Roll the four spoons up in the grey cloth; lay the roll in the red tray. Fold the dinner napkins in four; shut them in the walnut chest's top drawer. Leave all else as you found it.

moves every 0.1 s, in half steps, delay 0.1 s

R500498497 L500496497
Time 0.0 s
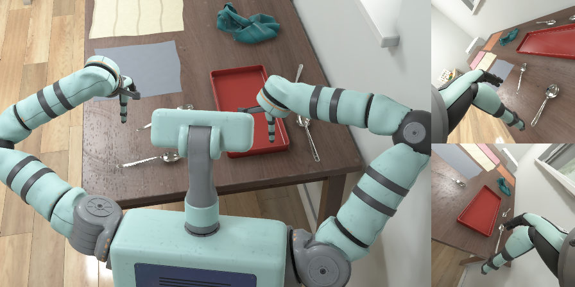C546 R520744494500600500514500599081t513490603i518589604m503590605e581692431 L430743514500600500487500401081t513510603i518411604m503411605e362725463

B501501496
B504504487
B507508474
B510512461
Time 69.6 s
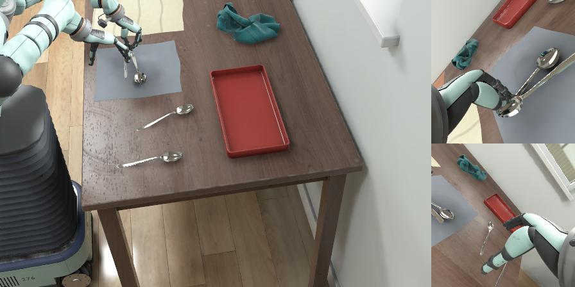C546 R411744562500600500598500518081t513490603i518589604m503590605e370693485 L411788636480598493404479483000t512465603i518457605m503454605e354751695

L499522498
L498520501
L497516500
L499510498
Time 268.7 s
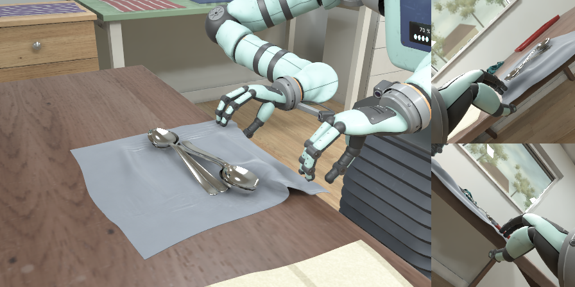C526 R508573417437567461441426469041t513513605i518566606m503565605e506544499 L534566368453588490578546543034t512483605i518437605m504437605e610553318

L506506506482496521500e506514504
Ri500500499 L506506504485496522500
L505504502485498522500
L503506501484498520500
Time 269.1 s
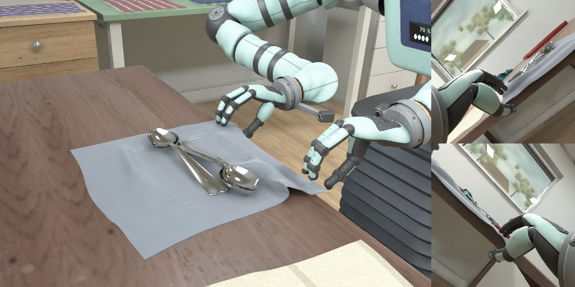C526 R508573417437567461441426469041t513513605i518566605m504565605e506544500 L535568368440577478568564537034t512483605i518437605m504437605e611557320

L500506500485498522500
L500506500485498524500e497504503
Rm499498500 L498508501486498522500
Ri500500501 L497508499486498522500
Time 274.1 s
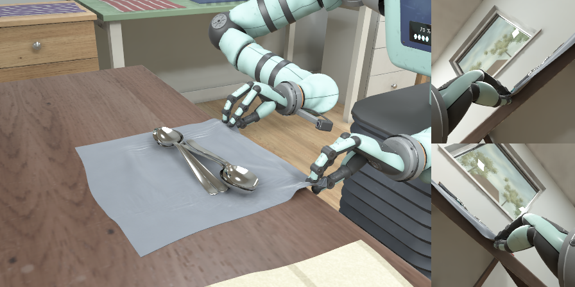C526 R508570417427551455455414476000t513531605i518542605m503544606e508548500 L534570367422551464545586524006t512466606i518456606m504439605e612560322

R501496502499500503500t500509499 L500496500t502490496i499507497m500502499
Rt501508498i499497499m501497499 Lt502485494i499511496m500505499
Rt501514495i498493497m501496497 Lt503483493i499513495
Rt502520493i498488495m501492496 Lt503485494
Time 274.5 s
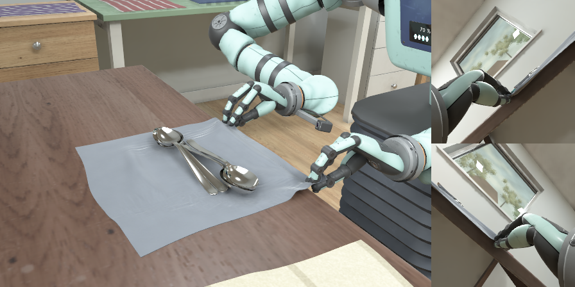C526 R508569417426550455456413477000t512533606i518542605m503542607e508548500 L534570367422550463544587523001t511463604i519456606m504442604e612560322

Rt502521493 Lt504486495m500502500
hold
Lm500501500
Rm501491496 Lt504487496m500501500
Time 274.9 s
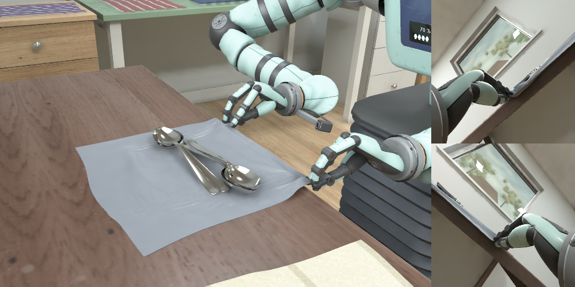C526 R508569417426550455456413477000t512535606i520538604m503542607e508548500 L534570367421550463544587523000t510461604i521459605m504445604e612560322

hold
Lt504486495
Li495512495m500503500
Lt505485495
R500496500502500499500 L502496499
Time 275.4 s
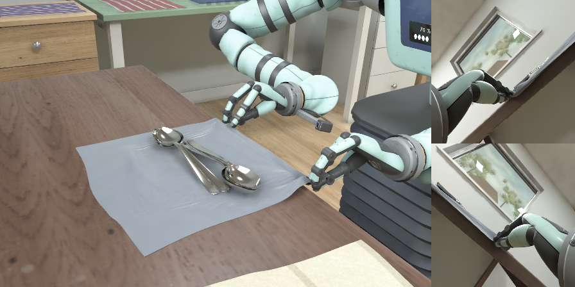C526 R508569417426550455456413477000t512535606i520538604m503542607e508548500 L534570367421550463544587523000t509460604i521458605m504446605e612560322

R497492499502500495500 L500492500502500495500m500502499
R495486498505500490500 L497486499507500489500t505484494
R492478496509500484500 L494480496509500484500e491486493
R490472495512500479500 L494474494512500479500m500502499e488484491
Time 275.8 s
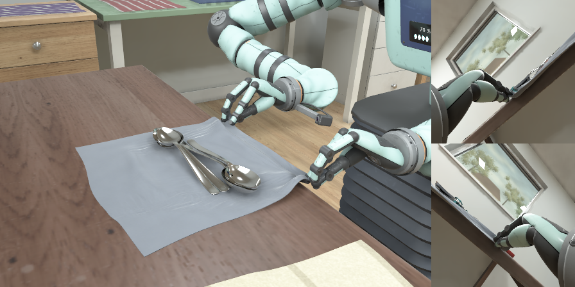C526 R507568417429556456451417474000t512535606i520538604m503542607e507546500 L533568367424556465549583527000t509460604i521458605m504447604e612560322

R490470495514500474500 L492470494514500474500e487486494
R490468495514500474500 L492468496514500474500e484488497
R490466495514500474500 L492468496514500474500e483490500
R487468494515500471500e491464503 L490472495514500474500e482492502
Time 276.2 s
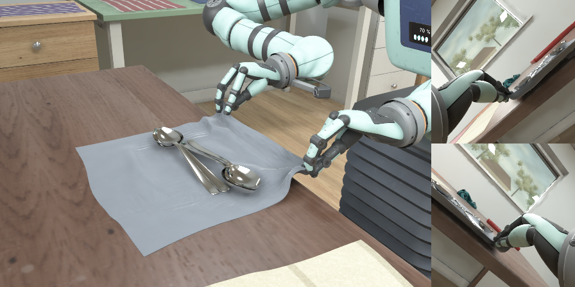C526 R504562415442572463436431466000t512535606i520538604m503542607e504539501 L531563366437572472564569535000t508459604i520459605m503446604e609557321

R485474495513500472500e491464503 L489474493514500474500e480490503
R485476493514500474500 L487478492516500473500e477488502
R482480491514500474500 L487482492516500473500
R482484491513500472500 L486484490514500474500
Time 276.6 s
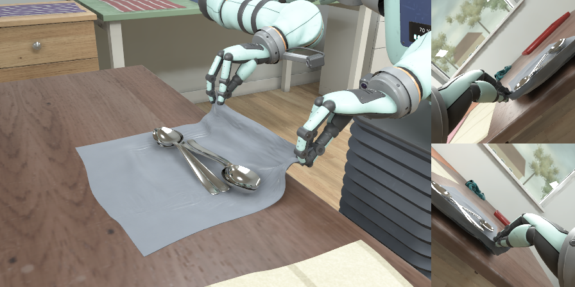C526 R501558414458587472423450460000t512535606i520538604m503542607e502530502 L529559365454587481576550542000t508459604i520459605m503446604e605555321

R482484491513500472500 L484486491516500473500
R482484491513500472500 L484486491516502473500e474476499
R482484491513498470500 L484486491516502473500e475470494
R480484492512498473500 L483484489517500475500
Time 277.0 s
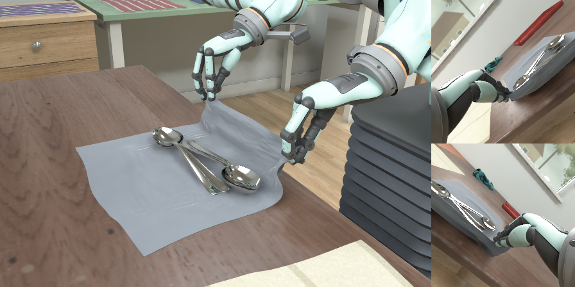C526 R497555412479596481415472455000t512536606i520538604m503542607e500521501 L525557363472596493585528546000t508459604i520459605m503446604e599552322

R480484490512500473500 L484486491517500475500
R480486490513500472500 L484488491516500473500
R481490490513500472500 L483490489516500473500
R480492490512500473500 L483492487517500475500
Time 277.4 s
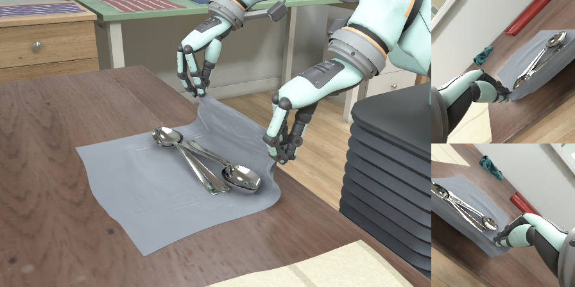C526 R493553410500600491412496453000t512536606i520538604m503542607e499515499 L522555361492600505588504548000t508459604i520459605m503446604e593545321

R477496489512500473500 L483496487517500475500
R477498489512500473500 L481498488517500475500
R477500489512502473500 L479500488517500475500
R477502489512502473500 L481502488517500475500
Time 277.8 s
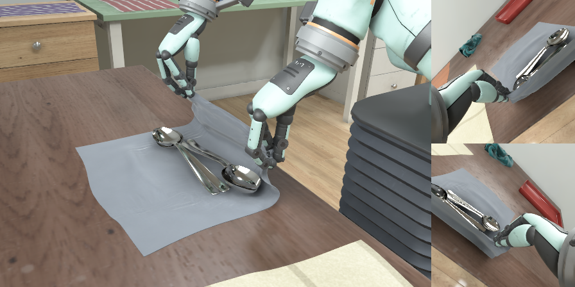C526 R489553408522598500413519454000t512536605i520538604m503542607e499513494 L518554358512598518586480547000t508459604i520459605m503446604e589539321

R477502489512500473500 L481502488517498475500
R477502489512500473500 L481502488515498476500e471490519
R477502489512502473500 L481504488515500476500
R477504489512502475500 L481506488517500475500
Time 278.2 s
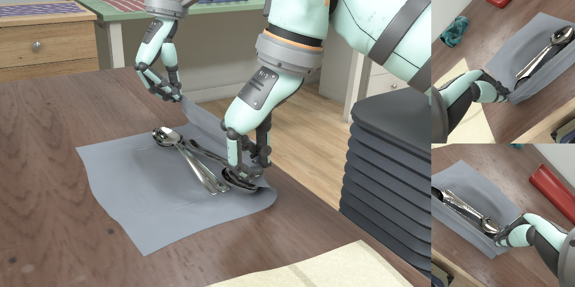C526 R484554405543590508420542458000t512536605i520538604m503542607e498512486 L513555356531590531580458544000t508459604i520459605m503446604e583534324

R479508488510500475500 L480508486517498475500
R480512490510500475500 L481512488515498476500
R478514491510502475500 L481516488515498476500
R477516489511502477500 L481518488515498476500
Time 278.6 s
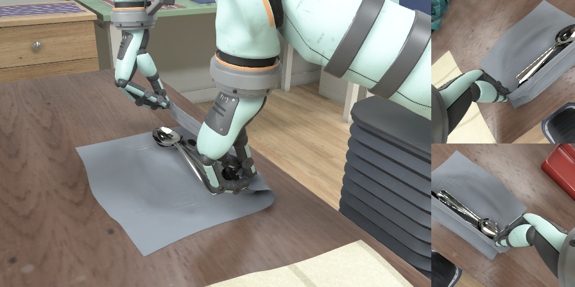C526 R479556402561578515430561463000t512536605i520538604m503542607e498513475 L509557353547578542569438537000t508459604i520459605m503446604e576530329

R480516490511502477500 L483518489515498476500
R482514491508502480500 L486516490512498479500
R488510496506502487500 L491510493508498487500
R496504499504500492500 L497504497506500492500
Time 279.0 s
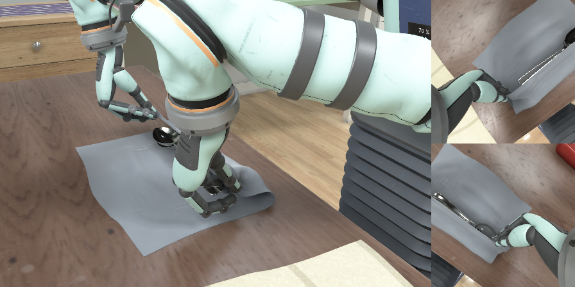C526 R474560400573565519442575469000t512536605i520538604m503542607e502514460 L505561351558563551556423531000t508459604i520459605m503446604e567526338

R501500502501500497500
hold
hold
R503498503501500502500 L504498499
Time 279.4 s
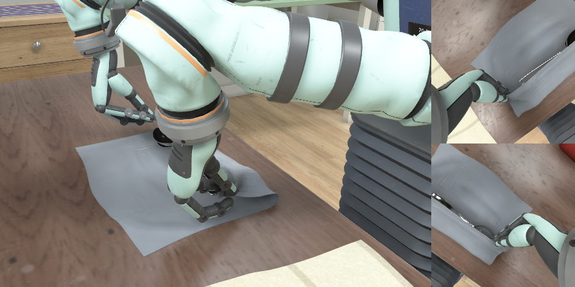C526 R474560400575563520443577470000t512536605i520538604m503542607e504515454 L504561351560561552554421529000t508459604i520459605m503446604e565524341

R501498502499500504500 L501498497499498503500
R496498501498500505500 L497498497498500505500
R494500500496500506500 L496500495496500506500
R496500499496500508500 L496500495496500506500
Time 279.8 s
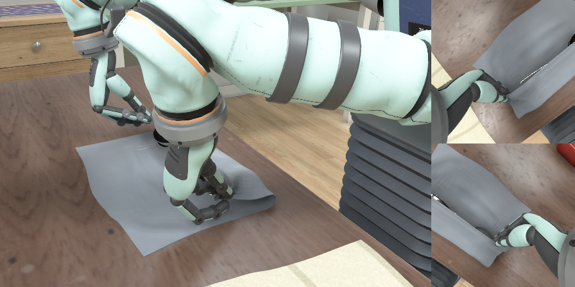C526 R472561399573565519441575469000t512536605i520538604m503542607e504515454 L503562350559562551556423530000t508459604i520459605m503446604e564524342

R496502499496500508500 L496500495496500508500
R496504499496500508500 L494500496496500508500
R496504499496500508500 L496502495496500508500
R496506501496500508500 L497504497496500508500
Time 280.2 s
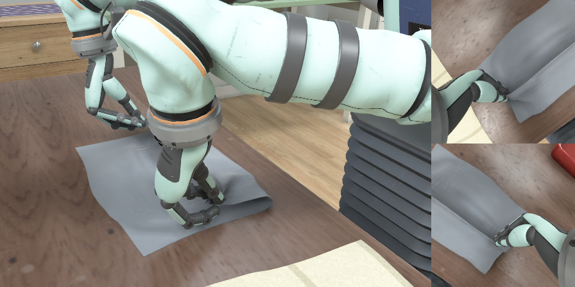C526 R470562398569570517437571467000t512536605i520538604m503542607e503515455 L500563349556567550560426532000t508459604i520459605m503446604e564524342

R498506501496500506500 L499504496496500508500
R498504501498500505500 L499502498496500506500
R501502502 L501500497498500505500
R501500504499500503500
